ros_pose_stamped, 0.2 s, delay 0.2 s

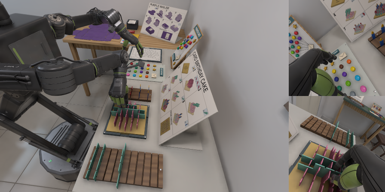R 500 -14 81, 20 -8 -98, 1 -100 8, 2, tips 15 34 124, 16 59 126, 7 43 74, -10 40 65, -21 39 59. L 431 326 160, -1 -2 -100, -99 -12 1, 96, tips 15 12 123, 21 -106 124, 4 -106 125, -13 -107 122, -28 -104 102. Base. Camera 667 -439 591, -13 70 -70, 97 22 5
right_pose: {position: {x: 0.5004, y: -0.0138, z: 0.0812}, orientation: {x: 0.994, y: 0.011, z: 0.102, w: 0.039}}
right_gripper: {position: 0.0019}
right_thumb: {thumb_x: 0.0153, thumb_y: 0.0343, thumb_z: 0.1242}
right_index: {index_x: 0.0156, index_y: 0.0591, index_z: 0.1256}
right_middle: {middle_x: 0.0067, middle_y: 0.0434, middle_z: 0.0736}
right_ring: {ring_x: -0.0095, ring_y: 0.0402, ring_z: 0.0654}
right_little: {little_x: -0.0210, little_y: 0.0390, little_z: 0.0589}
left_pose: {position: {x: 0.4310, y: 0.3265, z: 0.1605}, orientation: {x: 0.750, y: -0.662, z: 0.003, w: 0.007}}
left_gripper: {position: 0.0960}
left_thumb: {thumb_x: 0.0150, thumb_y: 0.0120, thumb_z: 0.1231}
left_index: {index_x: 0.0211, index_y: -0.1057, index_z: 0.1242}
left_middle: {middle_x: 0.0040, middle_y: -0.1062, middle_z: 0.1253}
left_ring: {ring_x: -0.0126, ring_y: -0.1069, ring_z: 0.1215}
left_little: {little_x: -0.0282, little_y: -0.1044, little_z: 0.1022}
base: {forward: 0.0000, left: 0.0000, turn_left: 0.000}

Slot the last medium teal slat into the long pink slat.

right_pose: {position: {x: 0.5009, y: -0.0135, z: 0.0926}, orientation: {x: 0.994, y: 0.011, z: 0.102, w: 0.039}}
right_gripper: {position: 0.0020}
right_thumb: {thumb_x: 0.0153, thumb_y: 0.0341, thumb_z: 0.1241}
right_index: {index_x: 0.0155, index_y: 0.0595, index_z: 0.1256}
right_middle: {middle_x: 0.0066, middle_y: 0.0435, middle_z: 0.0734}
right_ring: {ring_x: -0.0096, ring_y: 0.0402, ring_z: 0.0653}
right_little: {little_x: -0.0207, little_y: 0.0391, little_z: 0.0590}
left_pose: {position: {x: 0.4311, y: 0.3264, z: 0.1604}, orientation: {x: 0.750, y: -0.662, z: 0.003, w: 0.007}}
base: {forward: -0.0002, left: 0.0002, turn_left: 0.000}
